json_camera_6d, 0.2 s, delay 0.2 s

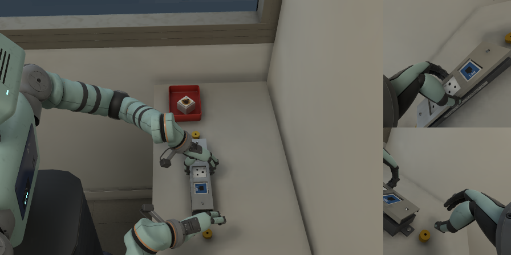R 43 241 1022, 35 26 90, 89 -40 -23, 40, tips 12 13 104, 17 65 105, 4 65 105. L 24 128 1179, -1 68 73, -100 4 -5, 53, tips 13 -7 105, 18 -72 105, 3 -72 105. Base. Camera 1011, 1 -67 -74
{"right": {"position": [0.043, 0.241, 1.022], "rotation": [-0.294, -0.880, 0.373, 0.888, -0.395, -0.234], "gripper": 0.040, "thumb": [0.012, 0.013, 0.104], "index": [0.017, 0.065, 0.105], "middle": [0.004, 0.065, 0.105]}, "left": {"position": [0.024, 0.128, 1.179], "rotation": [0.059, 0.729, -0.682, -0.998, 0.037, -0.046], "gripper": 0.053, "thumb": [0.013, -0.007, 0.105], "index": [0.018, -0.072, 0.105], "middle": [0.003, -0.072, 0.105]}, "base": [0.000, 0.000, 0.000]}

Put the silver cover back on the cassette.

{"right": {"position": [0.043, 0.241, 1.022], "rotation": [-0.294, -0.881, 0.372, 0.888, -0.395, -0.235], "gripper": 0.040, "thumb": [0.013, 0.013, 0.104], "index": [0.017, 0.066, 0.105], "middle": [0.004, 0.066, 0.105]}, "left": {"position": [0.024, 0.131, 1.182], "rotation": [0.060, 0.728, -0.683, -0.998, 0.038, -0.047], "gripper": 0.038, "thumb": [0.014, -0.031, 0.101], "index": [0.018, -0.056, 0.103], "middle": [0.003, -0.065, 0.104]}, "base": [0.000, 0.000, 0.000]}
